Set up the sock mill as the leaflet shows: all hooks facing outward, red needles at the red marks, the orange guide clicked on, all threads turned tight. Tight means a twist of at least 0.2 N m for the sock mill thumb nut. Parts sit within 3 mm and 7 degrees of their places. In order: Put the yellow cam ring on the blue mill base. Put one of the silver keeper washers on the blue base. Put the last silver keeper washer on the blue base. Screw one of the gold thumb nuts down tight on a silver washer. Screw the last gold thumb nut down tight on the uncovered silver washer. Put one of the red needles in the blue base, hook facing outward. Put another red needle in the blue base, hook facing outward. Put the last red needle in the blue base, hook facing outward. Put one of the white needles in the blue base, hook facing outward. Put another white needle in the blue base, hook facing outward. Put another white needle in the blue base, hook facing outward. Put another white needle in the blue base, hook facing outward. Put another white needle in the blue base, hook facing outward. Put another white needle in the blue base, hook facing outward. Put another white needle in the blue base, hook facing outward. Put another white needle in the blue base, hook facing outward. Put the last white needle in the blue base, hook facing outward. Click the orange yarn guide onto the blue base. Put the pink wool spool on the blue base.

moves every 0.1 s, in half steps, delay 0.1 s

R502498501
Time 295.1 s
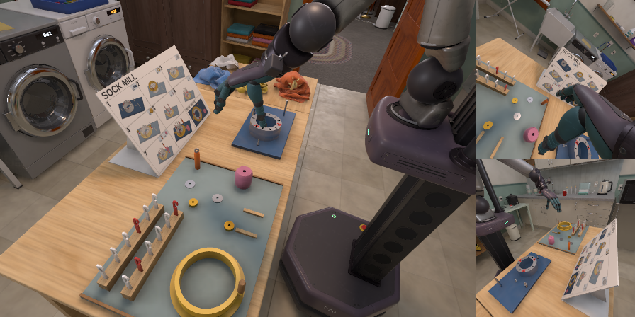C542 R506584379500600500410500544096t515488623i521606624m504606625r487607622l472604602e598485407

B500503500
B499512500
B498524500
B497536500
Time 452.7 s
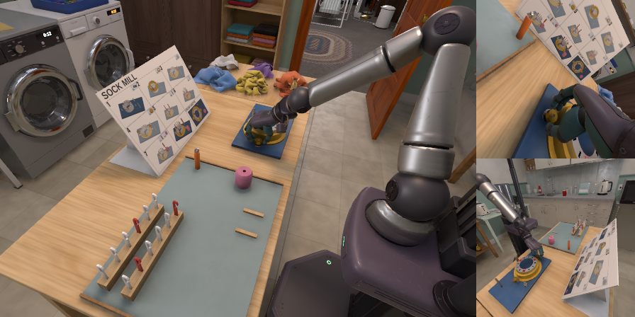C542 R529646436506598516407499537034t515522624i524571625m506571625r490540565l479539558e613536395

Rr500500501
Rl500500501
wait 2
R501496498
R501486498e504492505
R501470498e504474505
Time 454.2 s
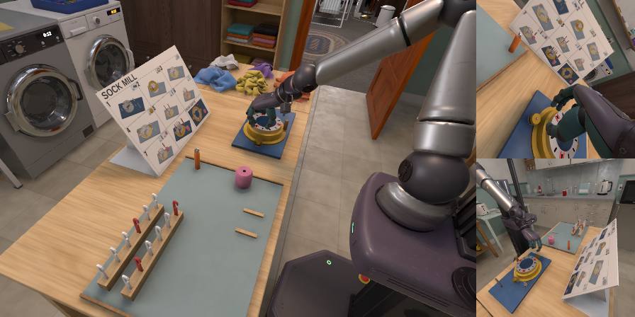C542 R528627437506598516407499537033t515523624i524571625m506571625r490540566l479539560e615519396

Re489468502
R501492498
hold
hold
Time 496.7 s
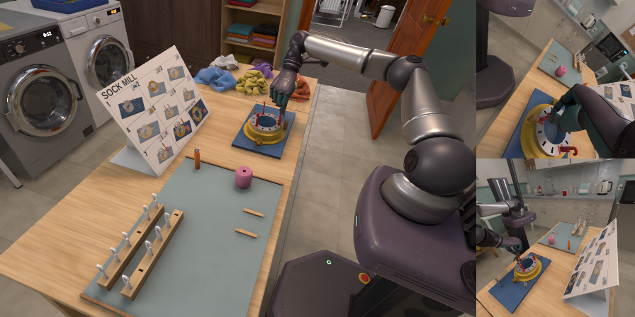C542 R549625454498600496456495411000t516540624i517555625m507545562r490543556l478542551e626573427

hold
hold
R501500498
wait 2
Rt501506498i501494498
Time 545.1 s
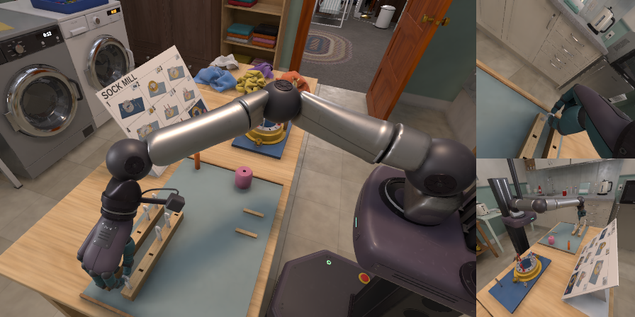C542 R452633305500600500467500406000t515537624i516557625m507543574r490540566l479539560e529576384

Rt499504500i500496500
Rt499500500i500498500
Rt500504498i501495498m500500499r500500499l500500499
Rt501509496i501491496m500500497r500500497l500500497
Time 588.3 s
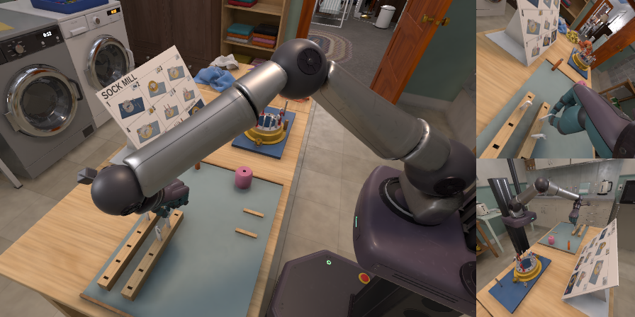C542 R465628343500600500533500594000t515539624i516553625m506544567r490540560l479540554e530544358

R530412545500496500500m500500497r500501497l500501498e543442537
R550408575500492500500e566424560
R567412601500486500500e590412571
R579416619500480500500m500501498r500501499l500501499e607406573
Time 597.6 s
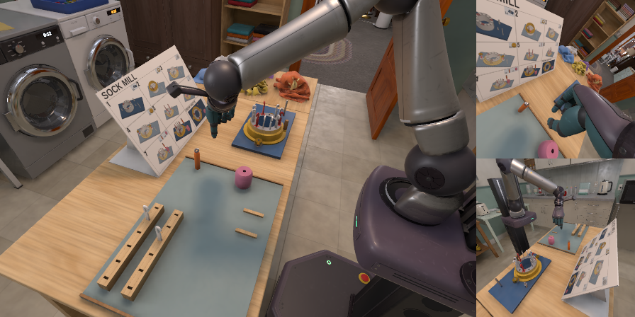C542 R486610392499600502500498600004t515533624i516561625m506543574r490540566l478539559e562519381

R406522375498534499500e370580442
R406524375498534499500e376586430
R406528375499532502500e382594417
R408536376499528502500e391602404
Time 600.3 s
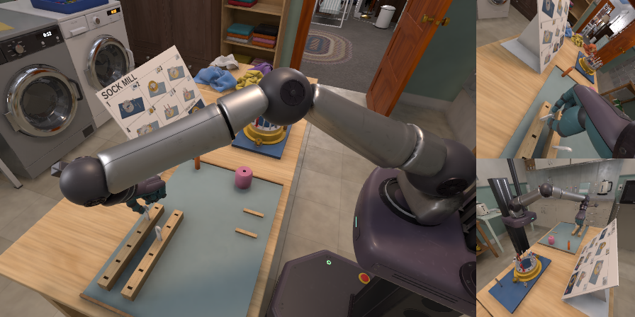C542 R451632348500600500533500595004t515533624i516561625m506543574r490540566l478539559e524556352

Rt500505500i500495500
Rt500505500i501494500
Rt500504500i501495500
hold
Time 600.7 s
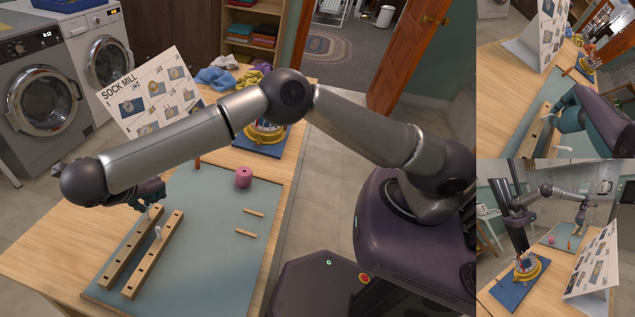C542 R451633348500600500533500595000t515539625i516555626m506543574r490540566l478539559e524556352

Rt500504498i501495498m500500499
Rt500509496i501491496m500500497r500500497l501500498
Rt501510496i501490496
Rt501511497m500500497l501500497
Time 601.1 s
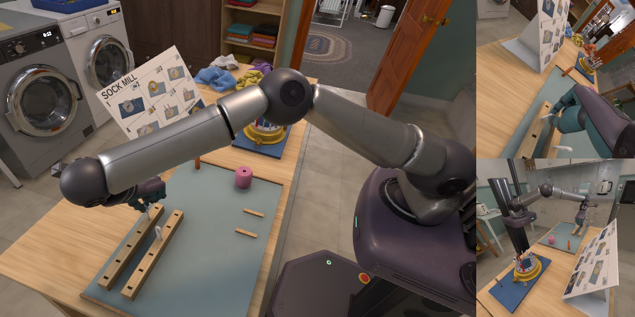C542 R451633348500600500533500595000t515539624i516554626m507543572r490540564l479539558e524556352

R503486502m500500497r500500497
R503466502m500500497l501500498
R505442506t502509497m500500497r500500497l500500498
R511426515e516464516
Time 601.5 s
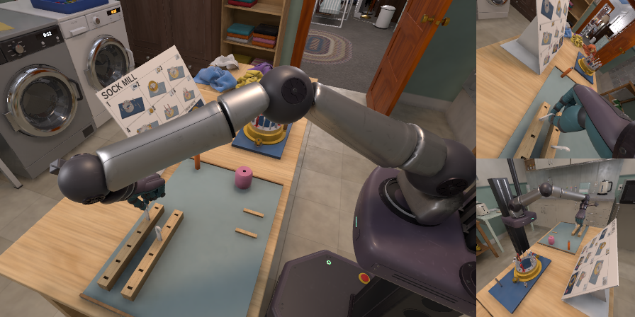C542 R451628348500600500532500595000t515540624i516554626m507543568r490540561l479540555e525553352

R528416536500496500500m500500497r500501497l500500498
R549412567500490500500
R568414592500482500500m500500497r500501497l500501498
R581418609500474500500e594392589
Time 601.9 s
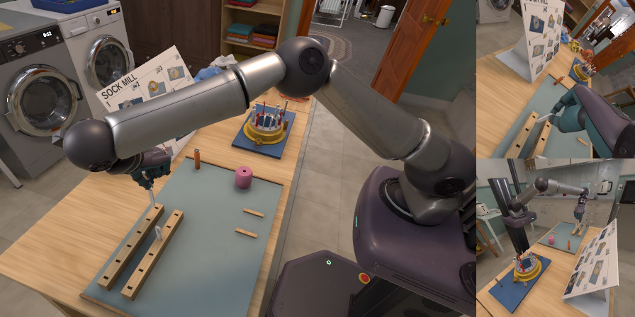C542 R458614358500600500528500596000t515540624i516554626m507544566r490541558l479540553e533540361

R586428615501466498500e610396587
R587434617503460499500m500501498r500501499l500501498e621402578
R587440617503456499500e632408566
R589444619503454499500e639416552
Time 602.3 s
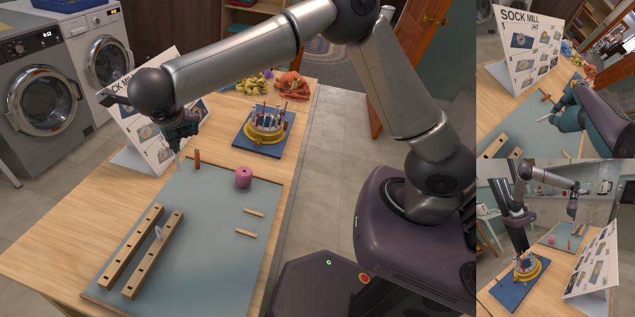C542 R472602378500600501505499600000t515540624i516554626m507544563r490541557l478541551e554522375

R590448620503454499500m500501499r500501499l500501500e645426539
R589450621503452499500e647434523
R589454621502452501500e647442508
R591458623502452501500e642452495
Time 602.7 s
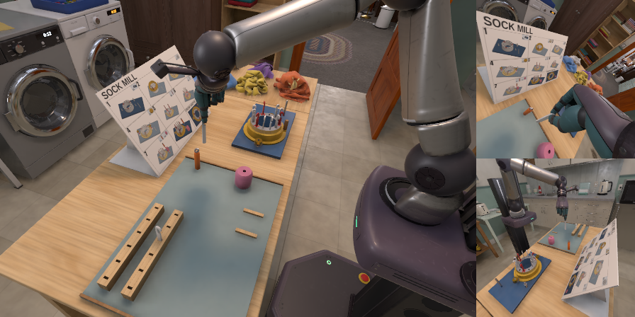C542 R486595396500600502480498598000t515540624i516554626m507545562r490542556l478542551e573512380

R592462624502454501500e632462488
R592466624502454501500e622474489
R591470625502454501500e613486497
R593474626502452501500e608502516
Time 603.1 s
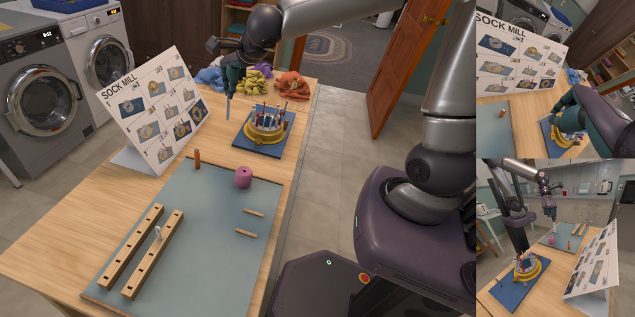C542 R503588419498600502451497587000t515540624i516554626m507545562r490542556l478542551e601504378

R595480628503452502500e612524542
R593486629503452502500e617548570
R593494629503454502500e623576593
R593502629503454502500
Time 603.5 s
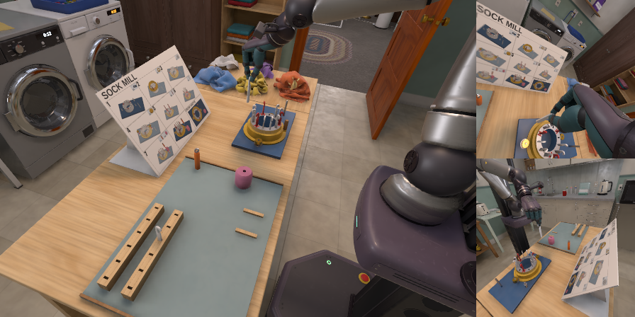C542 R519585441497600503428496569000t515540624i516554626m507545562r490542556l478542551e621511388

R593518626502456501500
R591536623502458501500
R581562609502466501500e575628582
R569588591502474501500
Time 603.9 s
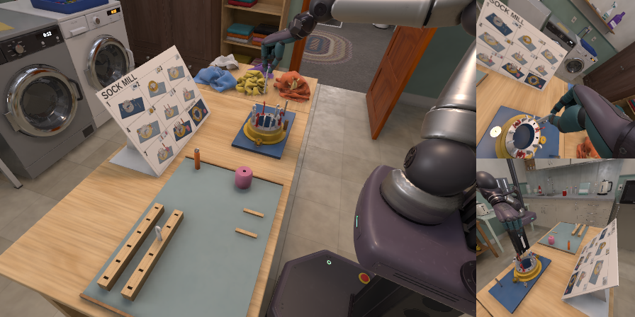C542 R535591463495600503413495550000t515540624i516554626m507545562r490542556l478542551e638532405

R548604564502482501500
R528606536
R511594515
R503576502
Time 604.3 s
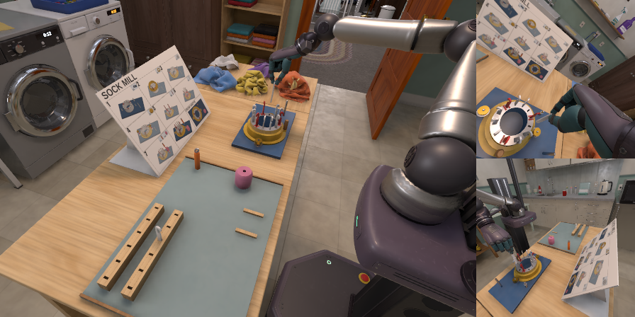C542 R541609471495600502410494543000t515540624i516554626m507545562r490542556l478542551e643546412

R501552498e502526511
R501528498e503518507
Re502510504
hold
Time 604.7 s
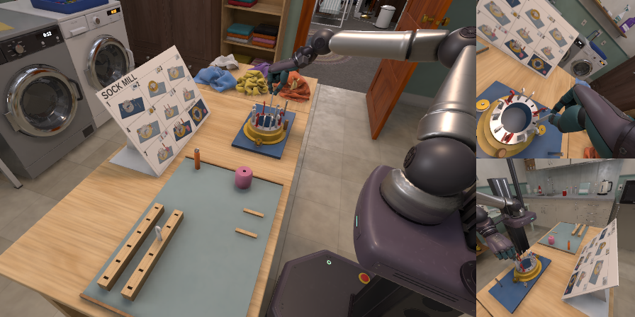C542 R541616472494600503410494543000t515540624i516554626m507545562r490542556l478542551e643549413

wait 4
R501498496
R499498494
R499498494
hold
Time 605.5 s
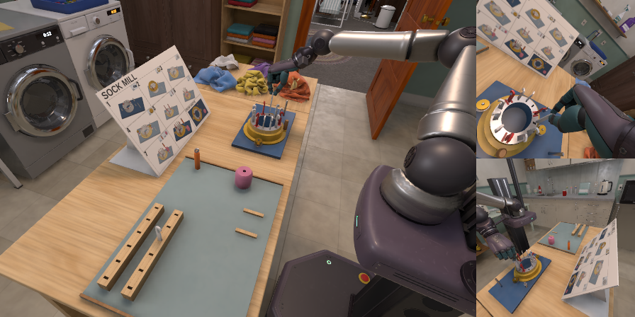C542 R541616471495600503410494543000t515540624i516554626m507545562r490542556l478542551e643549413

hold
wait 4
R501504498497494498500
R501510498495488497500
R499510497495488497500
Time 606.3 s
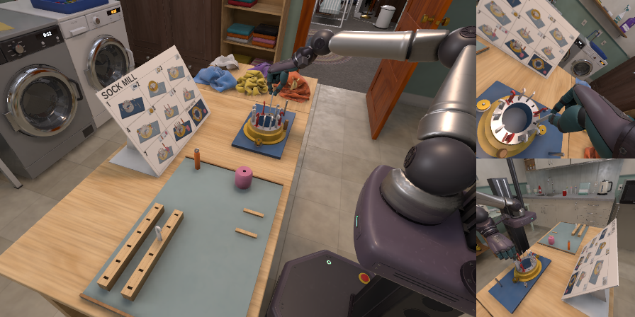C542 R541616471495600502409495541000t515540624i516554626m507545562r490542556l478542551e643550414

R498506499
R499502497
hold
hold
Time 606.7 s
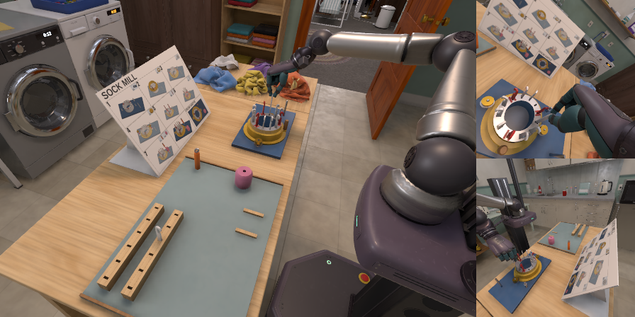C542 R541617471496600500407497537000t515540624i516554626m507545562r490542556l478542551e642552415

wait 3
R501500498500498500500
R501502498
R499506497
R499508497
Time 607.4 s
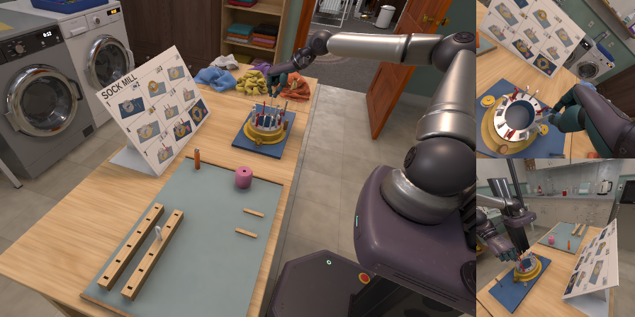C542 R541618471496600500407497537000t515540624i516554626m507545562r490542556l478542551e642553415

R499510497
R499512497
R499512497
R501512498
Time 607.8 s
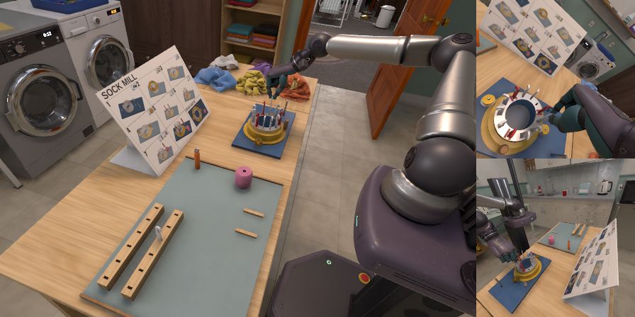C542 R541620471496600500407497536000t515540624i516554626m507545562r490542556l478542551e642554416

R501512498
R501512498
R499514497
R499514497
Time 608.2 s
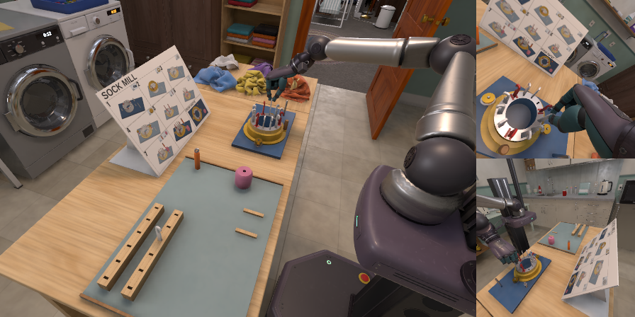C542 R541622471496600500407497537000t515540624i516554626m507545562r490542556l478542551e642555416

R499512497
R499512497
R501510498
hold
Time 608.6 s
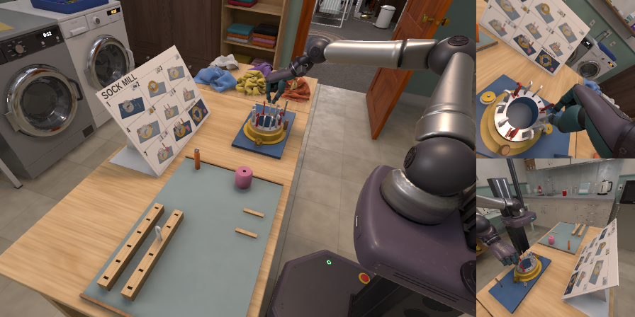C542 R541625471496600500407497536000t515540624i516554626m507545562r490542556l478542551e642556417

R501502498
hold
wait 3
Rt502508497i501491497r500501500
R501496496t501503499i501496499
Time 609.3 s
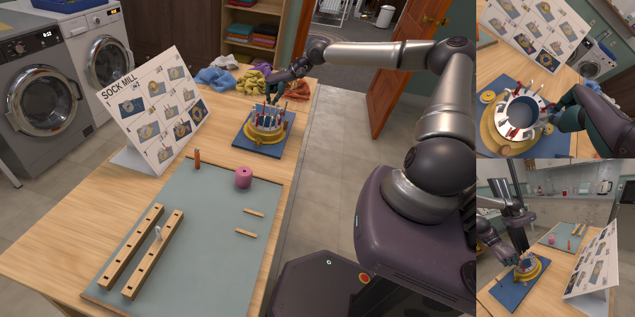C542 R541626471496600500407497536000t515540624i516554626m507545562r490542556l478542551e642556417

R501494496t500499500i500501500r500499500
R501490498t500497500i500503500r500499500
R501472498t500495500i499505500
R499452494t500494500i499507499m500499504r500499503l501498502
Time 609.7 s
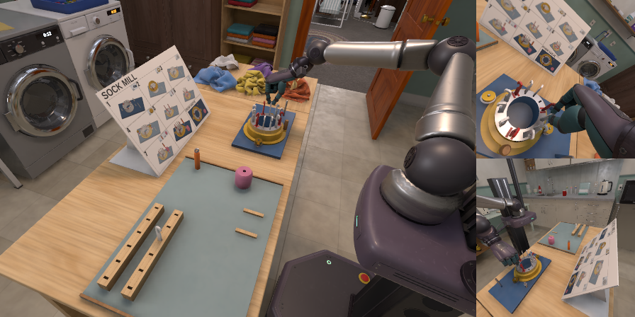C542 R541625471496600500407497536000t515538624i516556626m507545562r490542556l478542551e642555416

R491434482i499505500m500500505r500499504l500499503e500468486
R479430459500502500500t500498500m500499504r500497505l501498505e496454481
R460440424500510500500m500499506r500499506l500499503e484426470
R439450391500518500500i500499500m500500504l500500502e463390455
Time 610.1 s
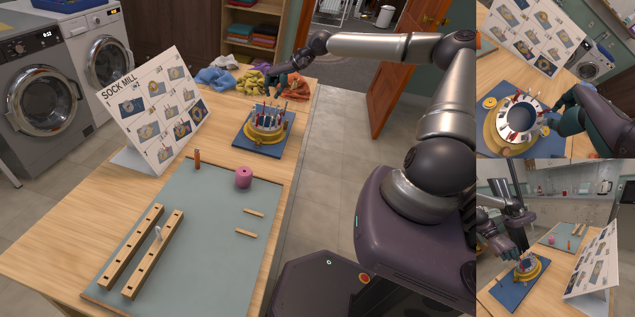C542 R539614467496600500407497537006t515533624i515562626m507545567r490540561l478540555e641547413

R427466365501528498500m499501504r500501503l500500502e430358435
R422478355499538497500m499500502r500500502
R422488355498546499500m500500502r500500502
R422492355498552499500l500500502e342352363
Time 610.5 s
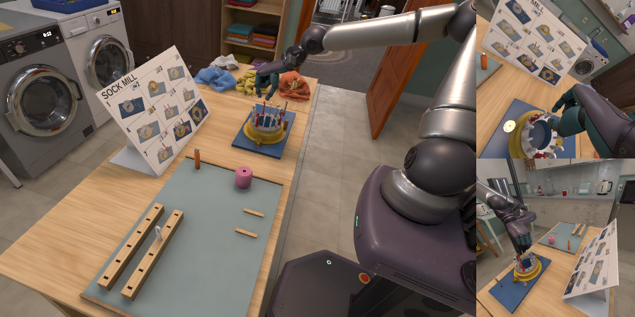C542 R526609445498600501415498553005t515533624i515561626m506544572r490540565l478540557e625520400

R424494356500554500500m500500502e345388362
R423492358500554500500l501499502e365426381
R424494359499556502500e387462418
R423498360499556502500m500499501e399488453
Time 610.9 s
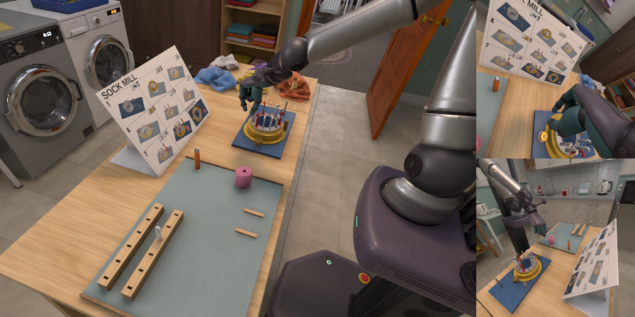C542 R512608421499600501436499577005t515533624i515561626m506544574r490540566l479539559e600505379

R422502359500556500500e397508481
R422506359500554500500e388524494
R421508357500554500500e376536497
R424512356500554500500e366546491
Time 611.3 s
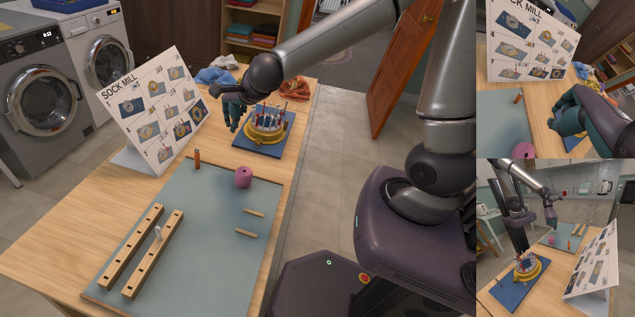C542 R498609397499600501464499593005t515533624i515561626m506543575r490540566l479539560e581508377

R424514356498554499500e359556479
R426518357498554499500e357566465
R426520360498554499500e360576450
R426524360499552497500e363584435
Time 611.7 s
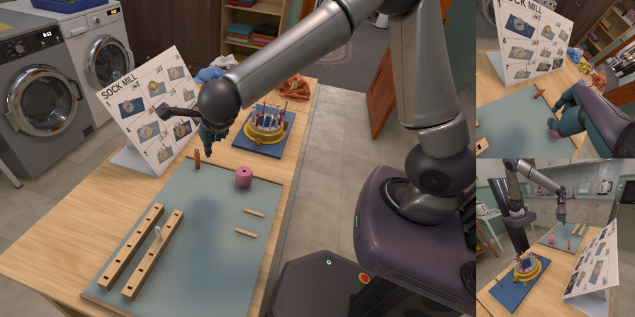C542 R484612372499600501496499600005t515533624i515561626m506543575r490540566l479539560e557518372

R426528360499548497500e372592422
R426534360498542499500e382598410
R429544367500534500500e398602404
R435552378499524502500e416600406
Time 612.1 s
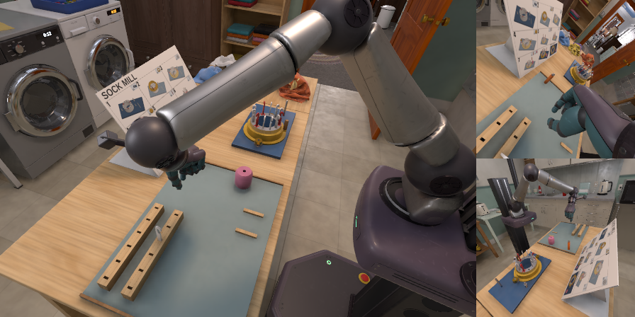C542 R470617348500600500525500597005t515533624i515561626m506543575r490540566l479539560e536534358

R455558414499514502500e440584428
R475560449e461564454
R490556479e476544479
R497548493e483532493
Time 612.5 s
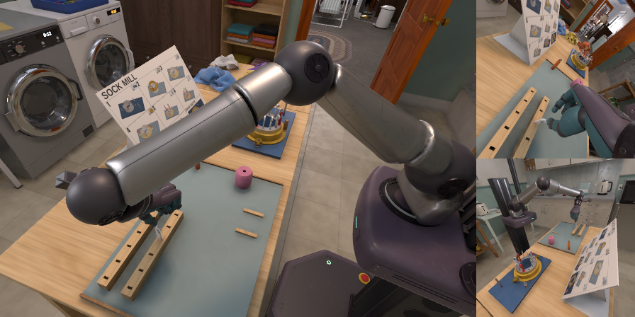C542 R462626334501600500533500594005t515533624i515561626m506543575r490540566l479539560e528545349

R501532498e491518496
Re494510498
hold
R502498501
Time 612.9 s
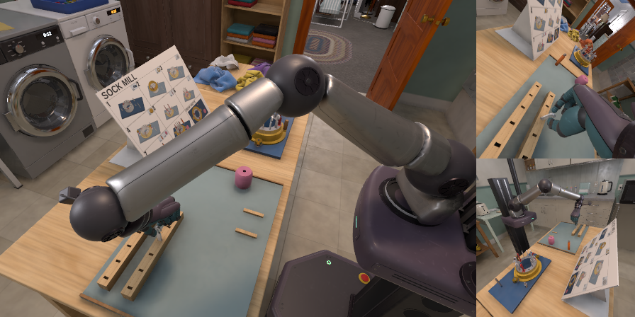C542 R462633333500600500533500594005t515533624i515561626m506543575r490540566l479539560e526549348

hold
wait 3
R505498503
hold
hold
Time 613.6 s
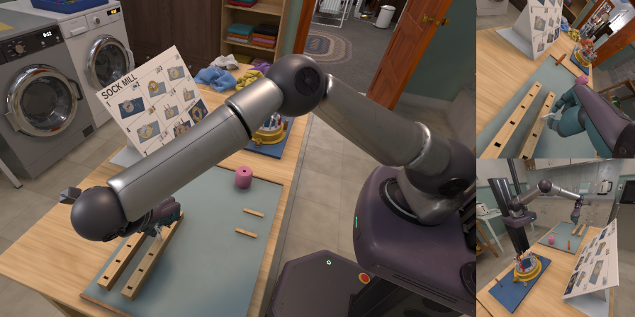C542 R462633333500600500533500595005t515533624i515561626m506543575r490540566l479539560e526548349

hold
R502498501
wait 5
Rt500505500i501494500
R503498502
Rt500505500i501494500
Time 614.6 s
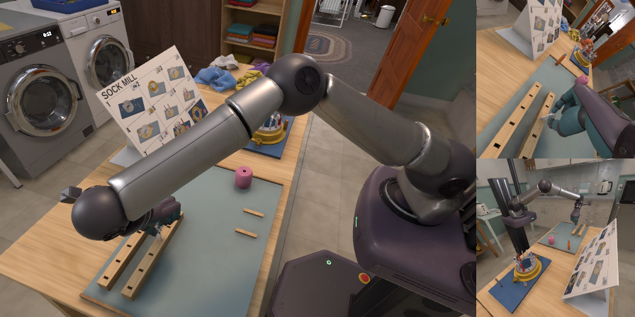C542 R462633334500600500533500595000t515536624i516557626m506543575r490540566l479539560e526548349

Rt500505500i501494499
Rt500505500
Rt500502499i500497499
Rt501506498i501493498m500500498r500500498l500500499
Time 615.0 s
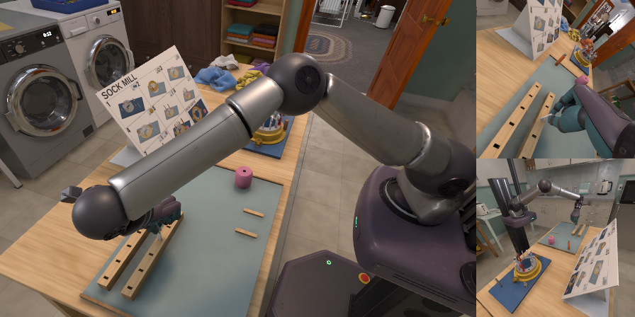C542 R462632334500600500533500595000t515538625i517554626m506543575r490540566l479539560e526548349

Rt501509496i502489496m500500497r500500497l500500497
Ri502490496m500500497l501500497
Rt500510497i501490497m500500497r500500497
R503488499t501510497m500500497r500500497l501501497
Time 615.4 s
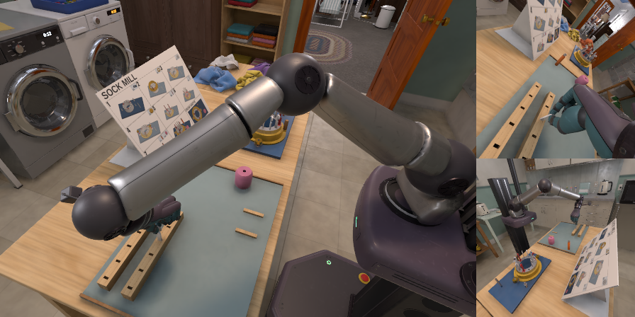C542 R462633334500600500533500595000t515539624i517553626m506543571r491540563l479539557e526548349

R503466499m500500497
R503438502i502490496m500500497r500500497
R505410506500498500500m500500497r500500497l500500498
R511388522500492500500e533442515
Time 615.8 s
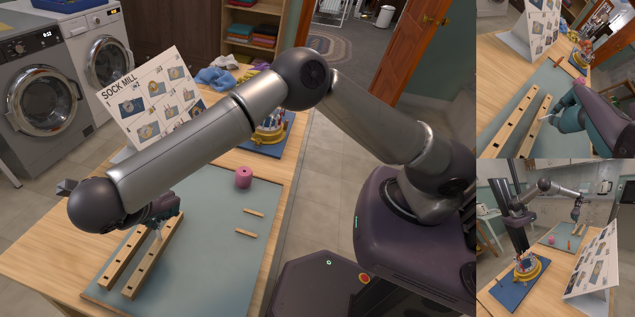C542 R462624334500600500532500595000t515539624i517553626m506543567r491540560l479540554e528544349

R521370541500484500500m500500497r499501497l500500498e550424534
R531368565501472498500e569410552
R541374581503460499500e588400563
R548390596503450499500m500501498r500501499l500501499
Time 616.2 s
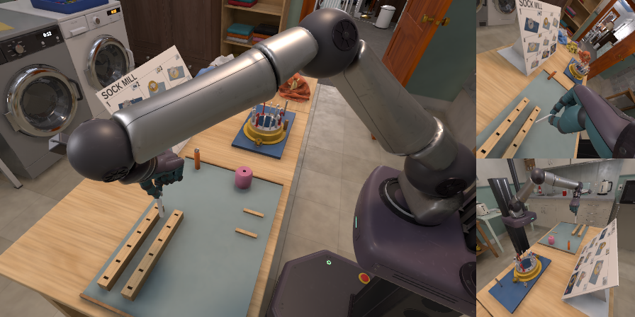C542 R466602343500600500518500598000t515539624i517553626m506543565r490540557l479540552e540529356

R553402604503442499500
R555414608503436499500
R557424612503434499500m500501499r500502499l500501499e647418554
R559432616502432501500e654428544
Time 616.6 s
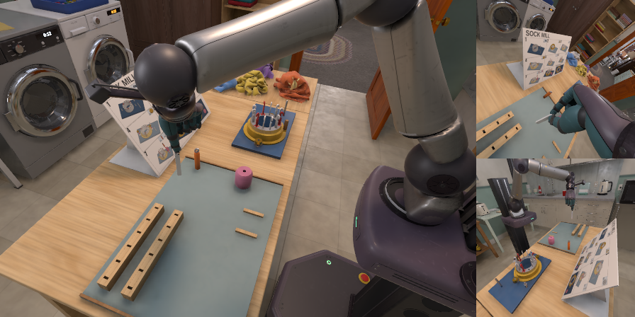C542 R475587361500600501482499598000t515539624i517553626m506545563r490541556l478541551e563512367

R560440618502432501500e658438528
R560446621502432501500e655448507
R562454622502432501500e643454474
R562460625502434501500e620462451
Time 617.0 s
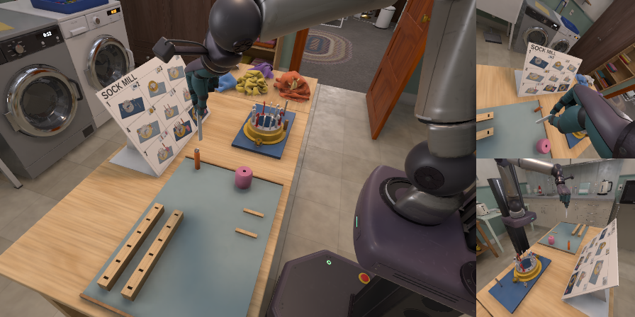C542 R486577382499600501444498583000t515539624i517553626m506545563r490543556l478542551e589502369

R562464622502436501500
R559470623503436502500
R560476625502436504500
R562482632502434504500e582538607
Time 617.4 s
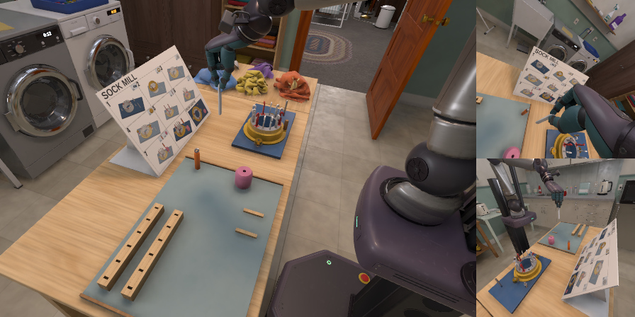C542 R496572402498600501417498555000t515539624i517553626m506545563r490543556l478542551e604500366

R564486636501432503500
R567490636501432503500
R566500634501432503500
R565510632501432503500
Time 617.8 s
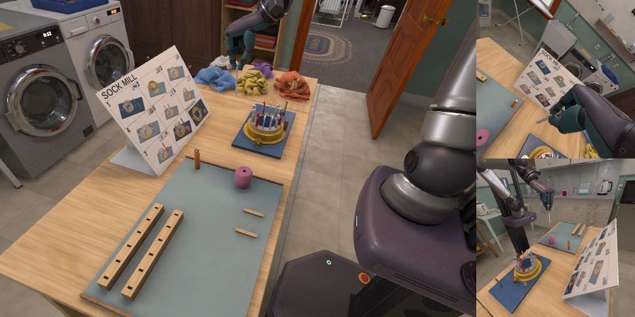C542 R507571426496600501402496518000t515539624i517553626m506545563r490543556l478542551e619513392

R565522629501432503500
R561534627501432503500t503510497i501491497e505634617
R560550621502432501500e480628600
R556566616500436500500e460620584
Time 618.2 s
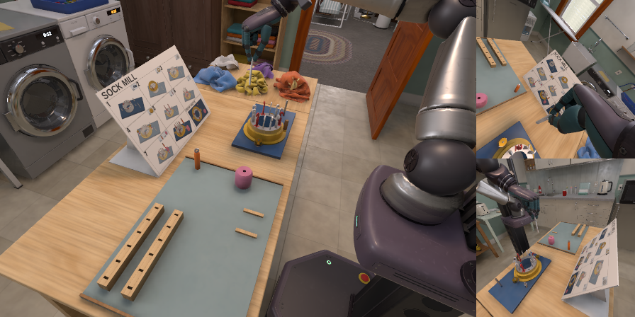C542 R518576448495600499403494478000t516539624i516553626m506545563r490543556l478542551e622536414

R553584607500442500500e449610567
R546602592500450500500
R537620574500462500500
R525624551500472500500
